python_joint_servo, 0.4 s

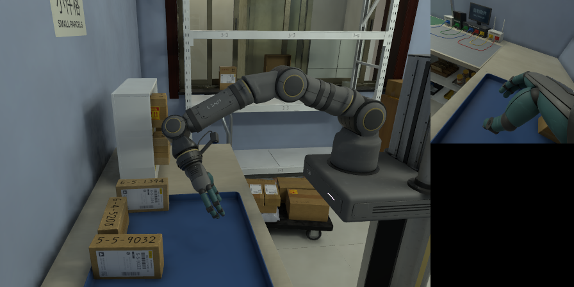R joints -6 61 2 56 -140 -86 101, 497 180 130, -50 3 -87, 7 100 0, 53, tips 13 6 104, 18 72 105, 4 72 105. Torso joints 575. Base. Camera 578 825 527, -10 -93 -34, -99 11 1
arm.servo_j([-0.104, 1.062, 0.037, 0.969, -2.440, -1.499, 1.756])
arm.gripper.move(0.053)
arm.move_thumb(0.013, 0.006, 0.104)
arm.move_index(0.018, 0.072, 0.105)
arm.move_middle(0.004, 0.072, 0.105)
torso.move(0.575)
base.move(0.000, 0.000, 0.000)

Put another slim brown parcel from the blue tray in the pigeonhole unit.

arm.servo_j([-0.104, 1.066, 0.037, 0.963, -2.440, -1.501, 1.758])
base.move(0.051, 0.011, 0.001)
